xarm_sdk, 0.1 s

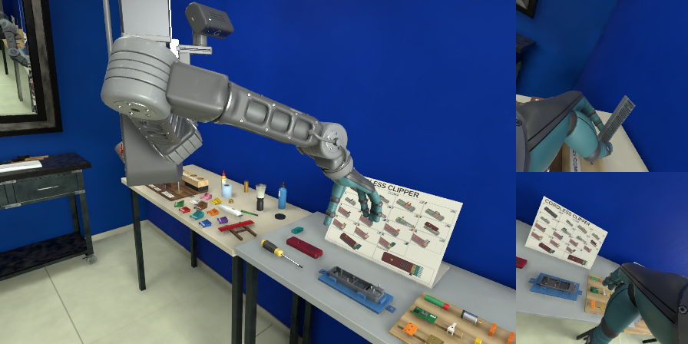R 392 -509 1217, 0 0 -100, 100 0 0, 96, tips 15 -12 123, 21 106 124, 4 106 125, -13 107 122. L 203 948 995, 86 27 -44, 29 -96 -1, 11, tips 15 -28 124, 15 -65 125, 6 -45 64, -10 -42 57. Base. Camera -79 -1050 1534, 38 88 -30, 92 -39 3
right.set_servo_cartesian([391.9, -508.6, 1217.0, -180.0, -0.1, 90.1])
right.set_gripper_position(850)
right.move_thumb(14.9, -12.0, 123.1)
right.move_index(21.1, 105.7, 124.2)
right.move_middle(3.9, 106.3, 125.3)
right.move_ring(-12.6, 106.7, 121.6)
left.set_servo_cartesian([203.3, 947.8, 994.5, -179.3, -64.1, 16.5])
left.set_gripper_position(102)
left.move_thumb(15.5, -28.2, 124.2)
left.move_index(15.0, -64.7, 125.4)
left.move_middle(6.5, -44.7, 64.0)
left.move_ring(-10.1, -42.3, 56.8)
base.move(0.0, 0.0, 0.0)

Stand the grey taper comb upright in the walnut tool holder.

right.set_servo_cartesian([391.9, -509.0, 1217.3, -180.0, 0.0, 90.0])
left.set_servo_cartesian([203.3, 947.7, 988.6, -179.6, -64.1, 16.7])
left.set_gripper_position(0)
left.move_thumb(15.6, -36.2, 122.2)
left.move_index(16.0, -56.7, 123.4)
left.move_middle(6.4, -44.8, 64.0)
left.move_ring(-10.0, -41.5, 57.3)
base.move(0.0, -0.1, 0.0)
